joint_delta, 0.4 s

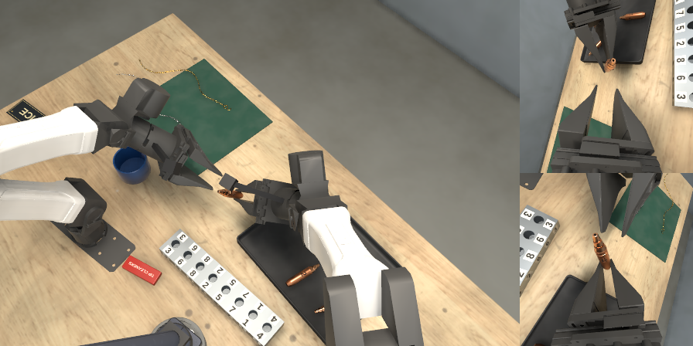R joints 46 10 121 13 65 109, 277 81 940, 7 68 -73, 80 40 45, 14. L joints 5 -33 154 24 50 88, 265 137 958, 38 -68 -63, -80 10 -60, 30. Camera -37 -208 1759, 40 31 -86, 61 -79 0

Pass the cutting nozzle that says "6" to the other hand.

R500500500500500500490 L613517510418561602500
